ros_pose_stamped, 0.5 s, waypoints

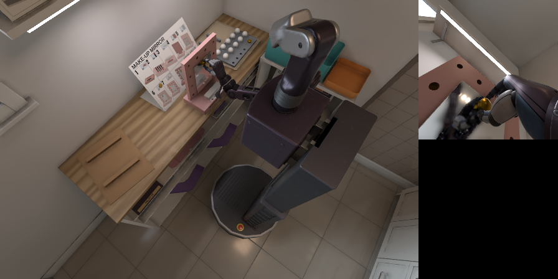R 527 -224 1030, 100 5 -1, 1 -6 100, 12, tips 13 22 104, 13 56 105, 5 37 54, -8 34 49, -18 34 44. Base. Camera -18 352 1817, 30 -31 -90, -77 -64 -4
pose: {position: {x: 0.5268, y: -0.2240, z: 1.0303}, orientation: {x: 0.504, y: 0.499, z: 0.523, w: 0.472}}
gripper: {position: 0.0120}
thumb: {thumb_x: 0.0131, thumb_y: 0.0220, thumb_z: 0.1042}
index: {index_x: 0.0126, index_y: 0.0560, index_z: 0.1048}
middle: {middle_x: 0.0052, middle_y: 0.0373, middle_z: 0.0536}
ring: {ring_x: -0.0082, ring_y: 0.0342, ring_z: 0.0486}
little: {little_x: -0.0178, little_y: 0.0338, little_z: 0.0439}
base: {forward: 0.0000, left: 0.0000, turn_left: 0.000}

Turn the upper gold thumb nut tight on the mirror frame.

pose: {position: {x: 0.5258, y: -0.2234, z: 1.0303}, orientation: {x: 0.650, y: 0.282, z: 0.657, w: 0.256}}
gripper: {position: 0.0133}
thumb: {thumb_x: 0.0133, thumb_y: 0.0199, thumb_z: 0.1042}
index: {index_x: 0.0126, index_y: 0.0575, index_z: 0.1046}
middle: {middle_x: 0.0052, middle_y: 0.0372, middle_z: 0.0533}
ring: {ring_x: -0.0081, ring_y: 0.0338, ring_z: 0.0486}
little: {little_x: -0.0176, little_y: 0.0338, little_z: 0.0440}
base: {forward: 0.0000, left: -0.0001, turn_left: 0.000}
